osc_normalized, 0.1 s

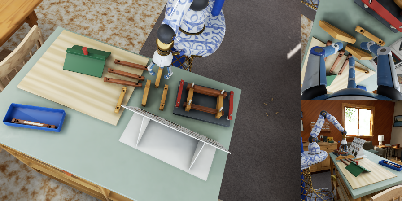R 406 -164 121, -3 2 -100, 98 -20 -3, 50, tips 0 -33 146, 29 17 147, -28 16 147. Base. Camera 1100 -248 1022, -51 4 -86, -4 100 7

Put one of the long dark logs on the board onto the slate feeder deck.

[-0.025, -0.139, -0.038, 0.005, 0.012, -0.012, 0.29, 0.000, 0.000, 0.000, 0.000, 0.000, 0.000, 0.000, 0.000, 0.000, 0.000, 0.000, 0.000]
